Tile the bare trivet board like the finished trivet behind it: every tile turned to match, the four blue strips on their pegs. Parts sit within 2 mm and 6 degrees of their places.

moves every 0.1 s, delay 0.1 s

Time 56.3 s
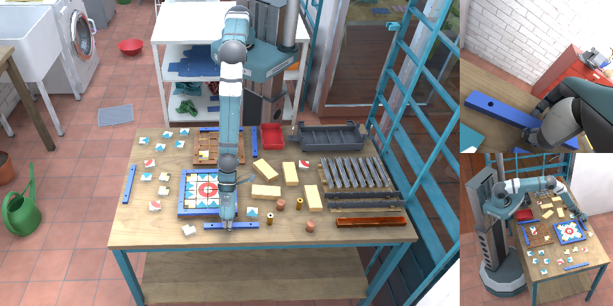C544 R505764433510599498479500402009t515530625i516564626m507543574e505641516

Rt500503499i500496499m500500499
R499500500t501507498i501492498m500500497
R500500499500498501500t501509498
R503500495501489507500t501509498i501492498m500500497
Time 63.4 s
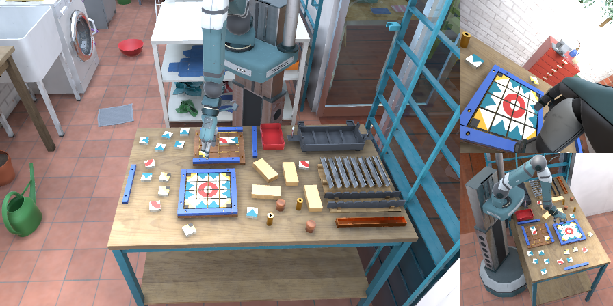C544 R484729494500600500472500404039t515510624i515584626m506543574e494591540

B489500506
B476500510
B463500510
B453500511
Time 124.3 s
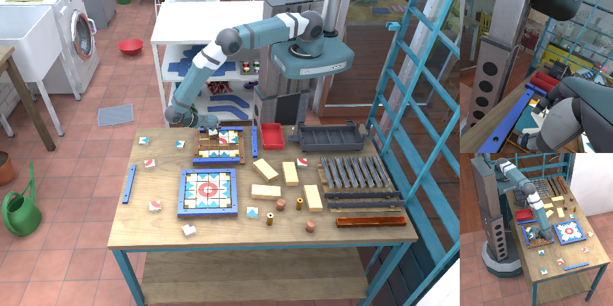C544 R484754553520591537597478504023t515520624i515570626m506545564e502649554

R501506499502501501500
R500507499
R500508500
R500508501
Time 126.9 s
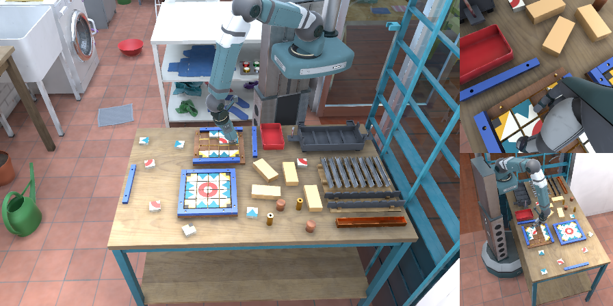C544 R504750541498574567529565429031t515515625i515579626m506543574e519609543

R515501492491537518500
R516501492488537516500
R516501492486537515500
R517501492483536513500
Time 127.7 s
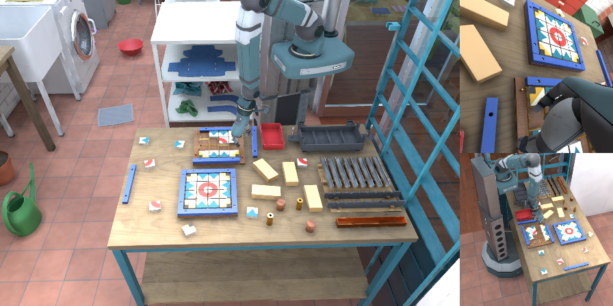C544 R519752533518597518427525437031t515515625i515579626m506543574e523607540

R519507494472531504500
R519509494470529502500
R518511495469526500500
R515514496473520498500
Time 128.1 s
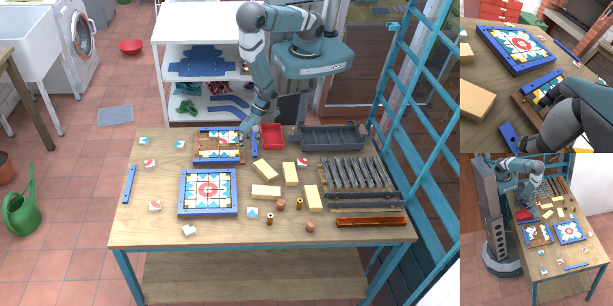C544 R525754529513596476406505465031t515515625i515579626m506543574e520621534

R512515497479514498500
R507510498488507499500
R502504499
R500501500499501500500
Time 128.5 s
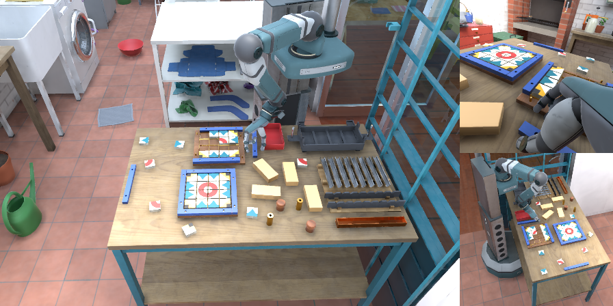C544 R530759527507584446401500486031t515515625i515579626m506543574e519643528

hold
R500500500
Rt500505500i500494500
R499502500
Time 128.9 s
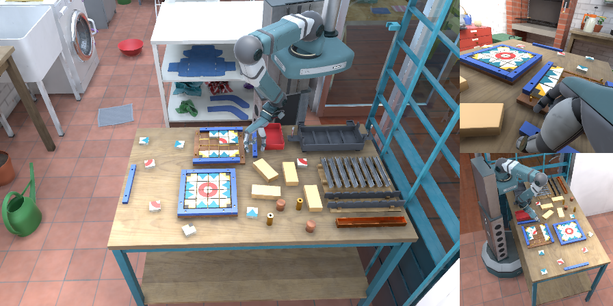C544 R530759527507584446401500487029t515516625i515578626m506543574e519643528

R499503500t500505500i500494500
R500504499t500504500i500494500
R500505499t500504500
R500505500t500501499i500497499
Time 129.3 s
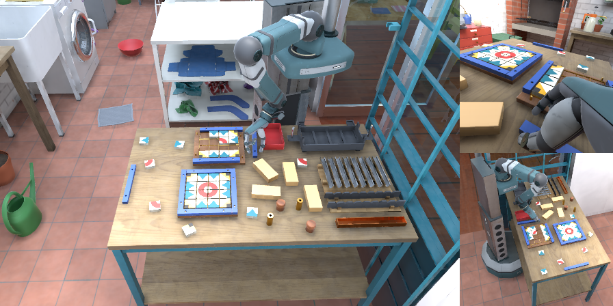C544 R530761527507584446401500487020t515522625i515570626m506543574e519645528

R500504500t500506499i500493499m500500498
R500504500t500502500i500499500m500501500
R500505500i500501500m500500501
R500505500m500500501
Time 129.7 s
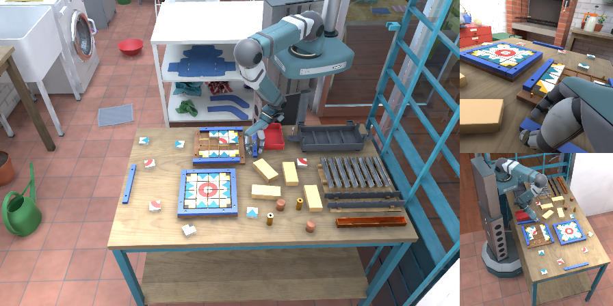C544 R530762527507584446401500487015t515525624i515567625m506544573e519646528

R500504500
R500503500
R500503500
hold
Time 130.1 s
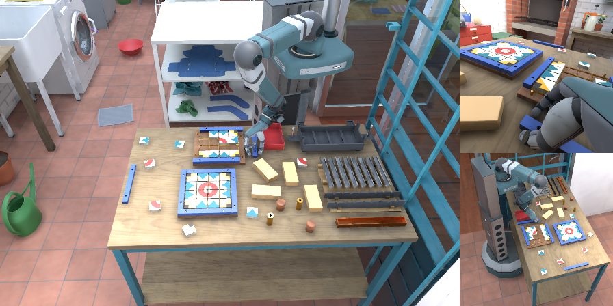C544 R530764527507584446401500487017t515524624i515569625m506543574e519648528

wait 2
Rt500506500i500496500
hold
Ri500496500
Rt500505500i500496500
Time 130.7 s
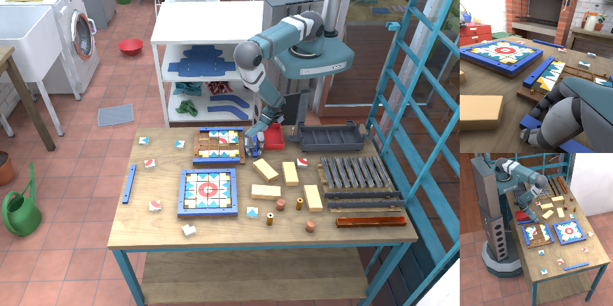C544 R530764527507584446401500487011t515529625i516566625m506543574e519649528

Rt500504500i500496500
Rt499500500i500495500
Rt500507498i501493498m500500499
Rt501515495i502486495m500500497
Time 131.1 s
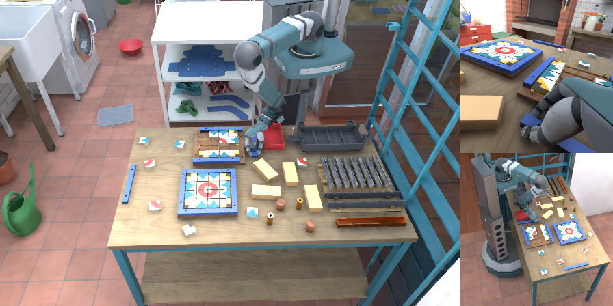C544 R530764527507584446401500487008t515531625i515564626m506543574e519649528

Rt502523491i503481492
Rt502522492m500500497
R500499500i503480492m500500497
R500498500m500500497
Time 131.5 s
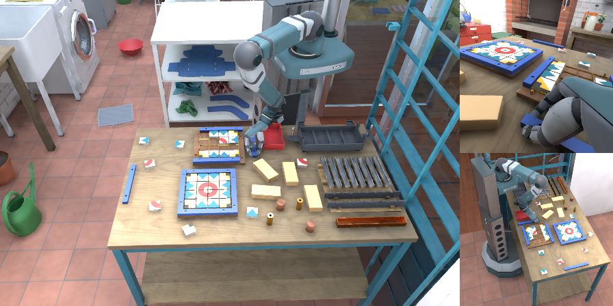C544 R530764527507584446401500487005t515533624i515562625m506543571e519649528

R500496500m500500497
R500495500
R500495500m500500497
R500495500
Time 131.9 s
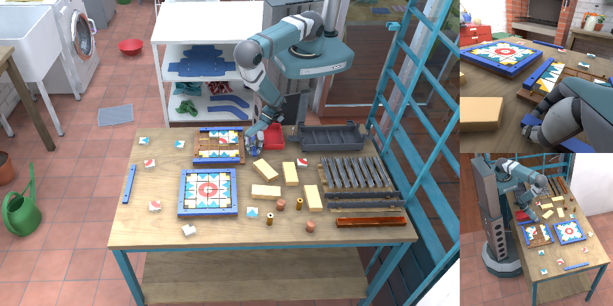C544 R530763527507584446401500487005t515533624i515562625m506544568e519647528

R500496500m500500497
hold
R500499500
Rm500501498
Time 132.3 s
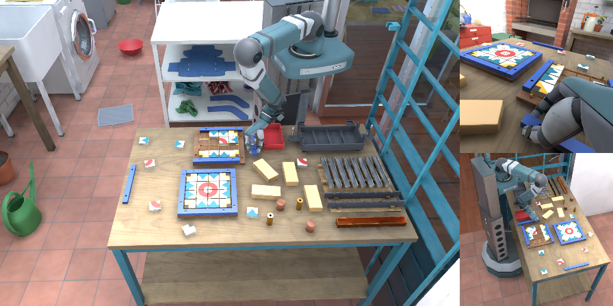C544 R530761527507584446401500487005t515533624i515562625m507544564e519646528

hold
R500491500
R499476499
R491464494
R479458486500501500500
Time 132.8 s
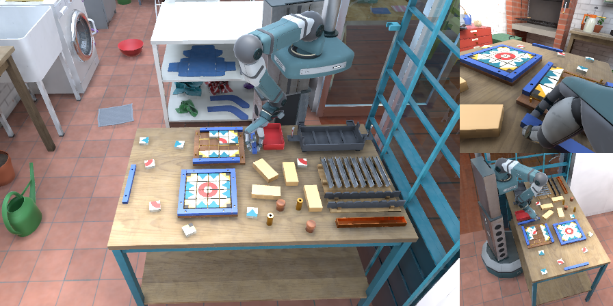C544 R529755526507584446401500487006t515533624i515562625m507545563e519635529

R466461478500502500500
R456471472500503500500
R450482470500503500500
R446490470500503500500
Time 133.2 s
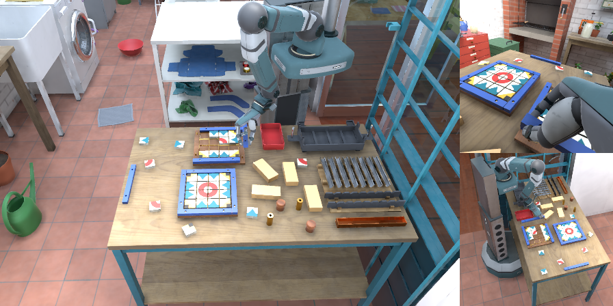C544 R514741516505584446400500490006t515533624i515562625m507545563e523612536

R444496471500503500500
R443501472500503500500
R443505475500503500500
R443508477500503500500
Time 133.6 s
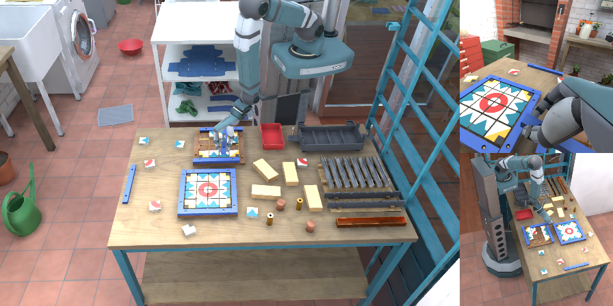C544 R491740503503584446400500495006t515533624i515562625m507545563e521610539

R443510478500503500500
R442513479500503500500
R442517481500503501500
R443520483500503501500
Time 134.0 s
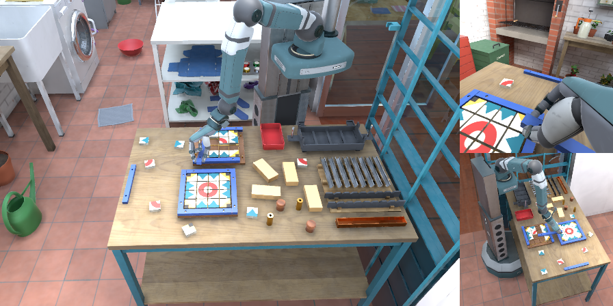C544 R467745493501584446400501499006t515533624i515562625m507545563e515620540

R445525486500503500500
R448531488500503500500
R459534492500503501500
R475534497
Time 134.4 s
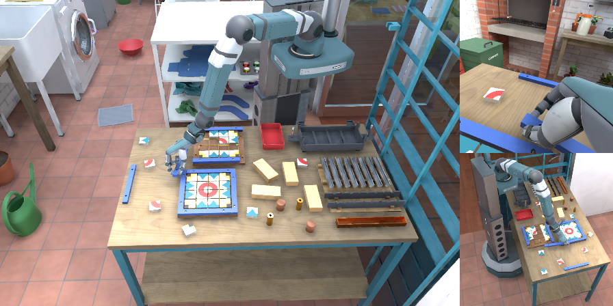C544 R445756486499584446400501504006t515533624i515562625m507545563e510639540

R489527500
R497514502
hold
R500500501
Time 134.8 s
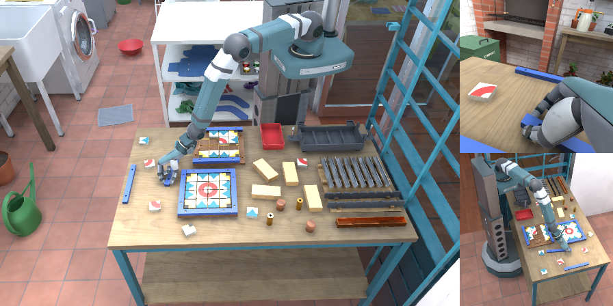C544 R440765485498584446400500504006t515533624i515562625m507545563e509647540

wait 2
Rt502511497i502490497
R500501500t500499500i500499500
Rt500498500i500502500
R501500501t500496500i500504500
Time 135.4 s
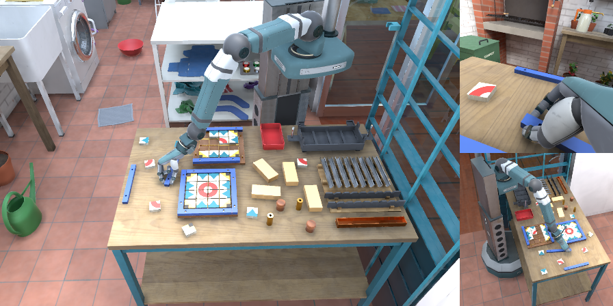C544 R440765485497584446400500505008t515532624i515563625m507545563e509647540

R501491507501500500500t500489500i500510500m500500502
R501482516502501500500t500487500i500511500m500499507
R502482531504501500500t500492500i500506500m500499509
R504489543507501499500m500499507
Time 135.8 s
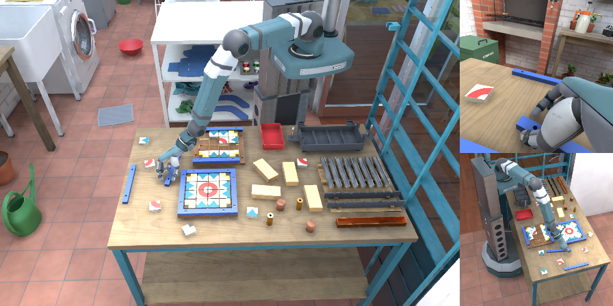C544 R440760490497585448400500505023t515521624i515574625m507544567e508639543

R504496542507501499500m500500505
R502501532505501499500
R501503518t500501500
R500501506501500500500
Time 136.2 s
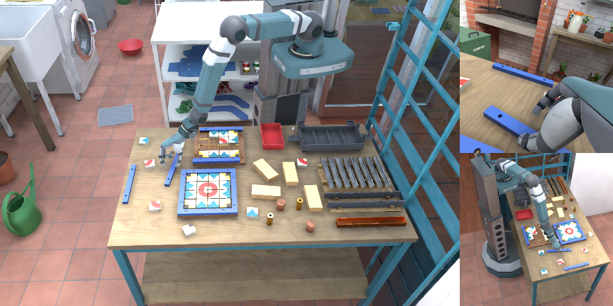C544 R442759506497589455400500507024t515520624i515574625m507543573e506634548

hold
R500500500m500500501
R501501500499501500500t500504500i500496500
R503506501494505501500
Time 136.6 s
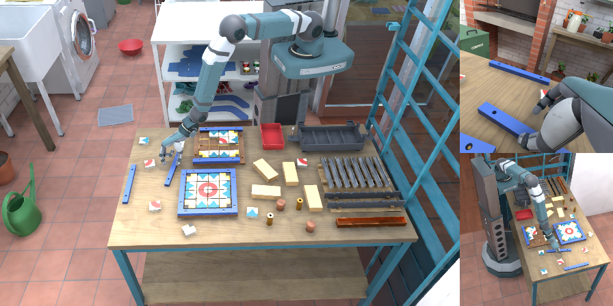C544 R442759506497589455400500507022t515521624i515573625m507543574e506634548

R506511502490508501500t500504500i500496500
R505512502492507501500t500504500i500496500
R502510500i500496500
R500507500t500503500i500496500
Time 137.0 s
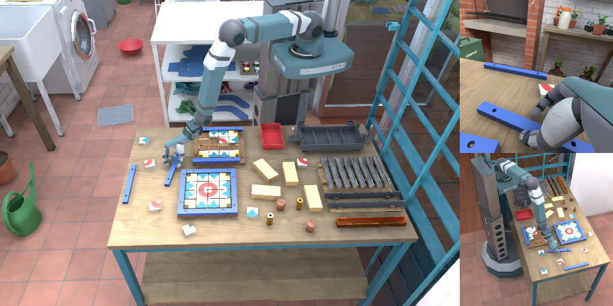C544 R443763506492584446401500515015t515526624i515568625m507543574e505639548

R500504500500500500500t500503500i500496500
R500502500t500504500i500496500
R500501500t500504500i500495500
Rt500504500i500495500
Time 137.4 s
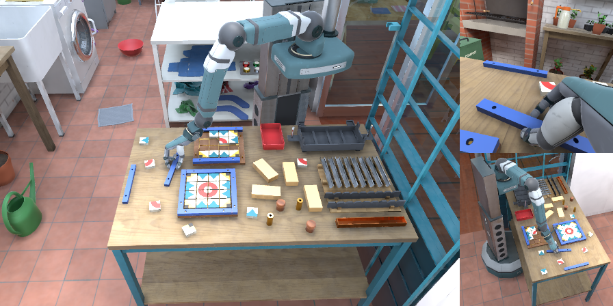C544 R443765506492584446401500515009t515530624i515563625m507543574e505640548

Rt500499500i500499500
Rt500503499i501496499m500500499
R500500500502499500500t500507498i501493498m500500497
R499500499509493499500t500508498i501493498
R498499497516486499500t500508498i501493498m500500497
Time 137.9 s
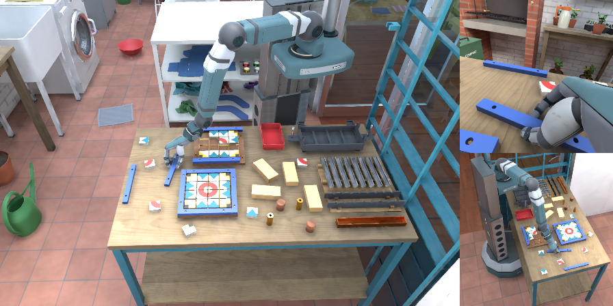C544 R443765506493585448401500513007t516530624i516561625m507544573e505640548

R499498496519482499500t500508498m500500497
R499499497518481500500m500500497
R499499498511488500500m500500497
R500496499504495500500
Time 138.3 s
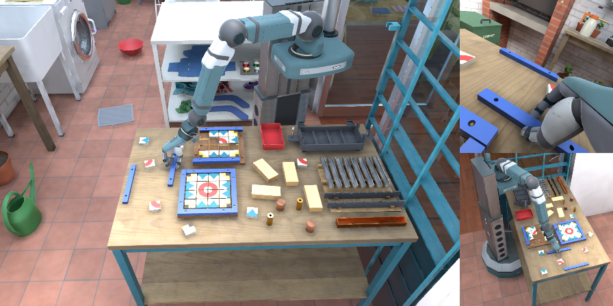C544 R443765506503596471401500489007t516530624i516561625m507544569e506637547

R501483500m500500497
R504469501
R516458506499501500500m500500497
R530456512
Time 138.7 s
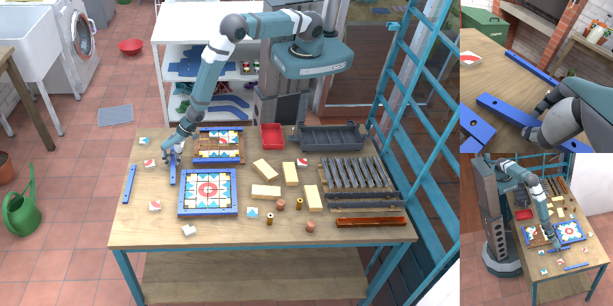C544 R444756507503596472401500487007t515530624i516561625m507544566e508626548

R543465517498501500500m500501497
R552477520497502499500
R557487522497502499500
R559494523497502499500
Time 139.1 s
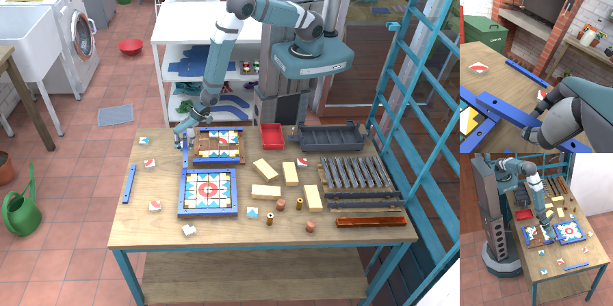C544 R460743513503595469401499489008t515530624i516561625m507545563e513612550

R560500524
R559504523498501499500
R559507523497501499500
R559511523497501499500
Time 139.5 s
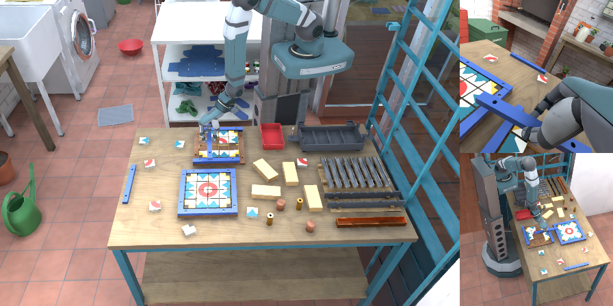C544 R487742525502594465400499491008t515531624i516561625m507545563e516607550

R557515522497501499500
R553518520497500499500
R542520516
R529520511
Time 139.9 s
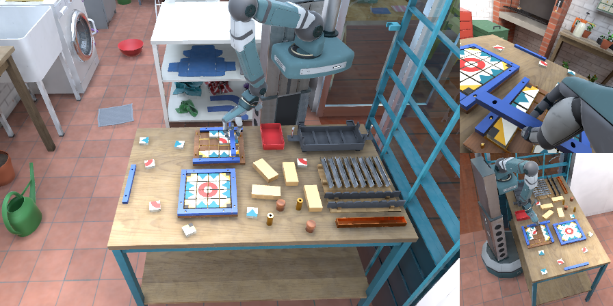C544 R508748534503592462400500493008t515531624i516561625m507545563e513616546

R515513505499500500500
hold
hold
Rt502508498
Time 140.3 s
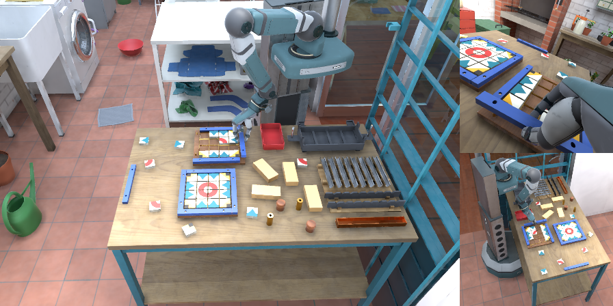C544 R516753537503592461400500492008t515531624i516561625m507545563e511626543

R500500500
R500504500499502499500
R500508500498503498500
R500509500
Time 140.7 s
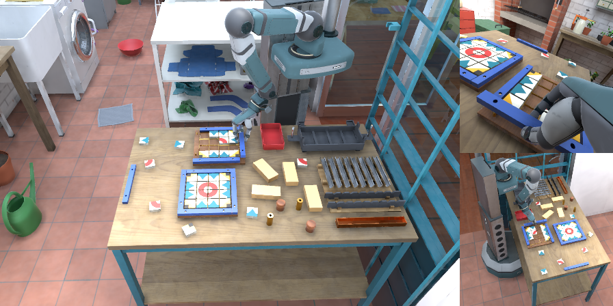C544 R516754537503591459400501494008t516531624i516561625m507545563e510628543

R500507500
hold
hold
hold
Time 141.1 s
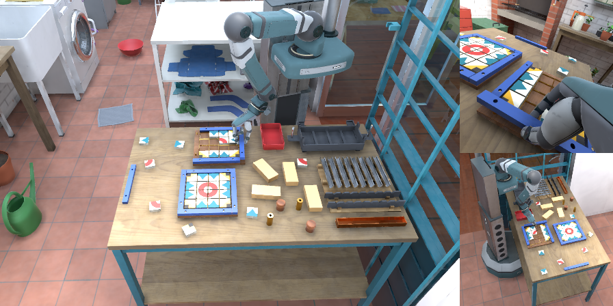C544 R516756536503591459400501495008t516531624i516561625m507545563e510630543

R500501501501498501500
R500501500502497502500
R500503500
R500504500
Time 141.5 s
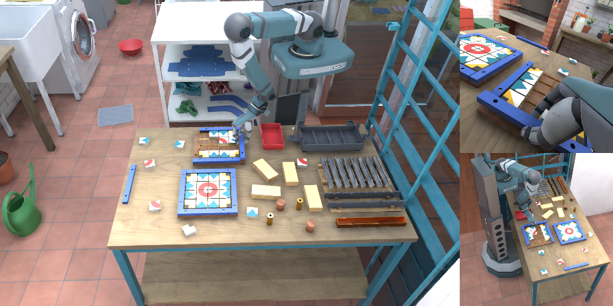C544 R516757537503592461400500492008t516531624i516561625m507545563e510631542

R500504500
R500504500
hold
hold
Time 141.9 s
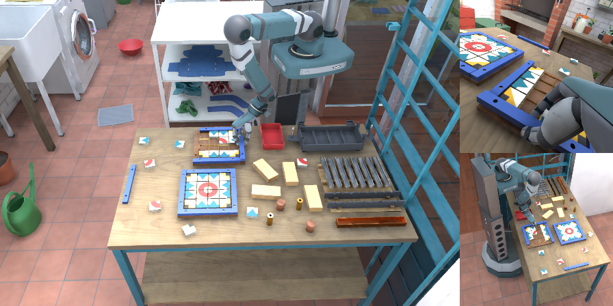C544 R516759537503592461400500492008t516531624i516561625m507545563e510632542

hold
R500501500t500504499i500497499
Rt501500500i500499500
Rt500498500i500502500
R500499500t500496500i500504500
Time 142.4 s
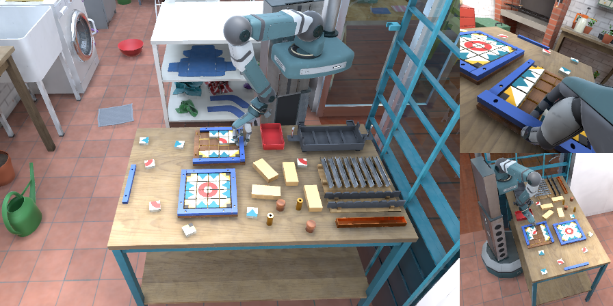C544 R516759537503592461400500492009t516530624i516562626m507545563e510633542

R500494500t500489500i500512500m500500502
R498489500t500481500i500521500m500497504
R487485502501501501500t500484500i500517500m500500506
R472484503503502501500m499500506
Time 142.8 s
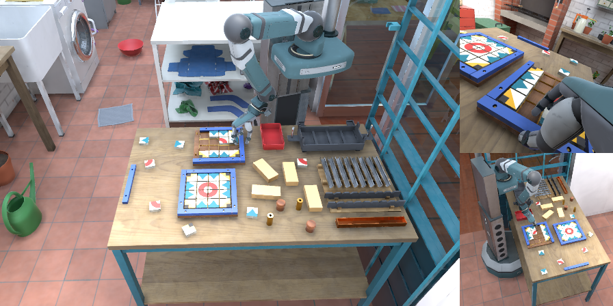C544 R515756537503592461400500493030t516516624i516578626m507543566e510627544

R454487504504503501500t499497500m499500506
R441492505505504501500m500500505
R435495507506504501500m500500504
R434497508506503500500
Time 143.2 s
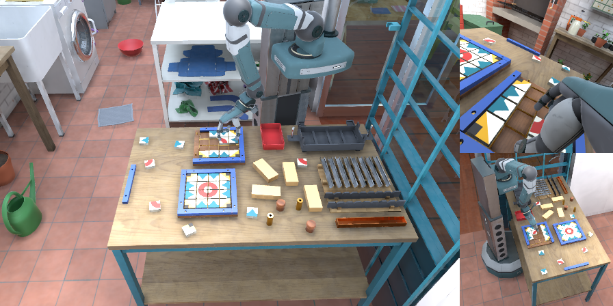C544 R498752538500594466400498497038t515510624i516583626m506543572e509618552

R434498508506501500500
R434499508506500501500
R434500508506500501500
R434501508506499500500
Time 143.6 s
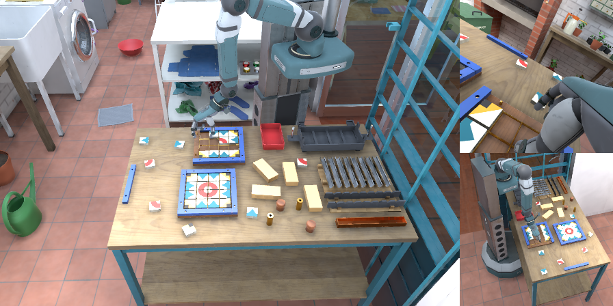C544 R470751540499596474400498499038t515510624i516583626m506544574e507614561

R434501508506499500500
R435502508505498500500
R435504508505498500500
R434505508505497500500
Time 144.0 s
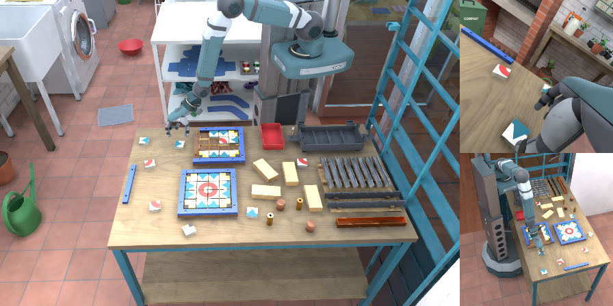C544 R438752543500599483400499496038t515510624i516583626m506544574e502623567

R435506508505497500500
R438508507505497501500
R449511506504497501500
R463513504503498501500
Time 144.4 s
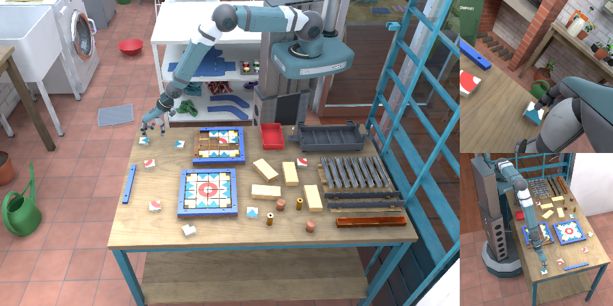C544 R412755546501600490400500492038t515510624i516583626m506544574e497640570

R481509502
R494504501
hold
hold
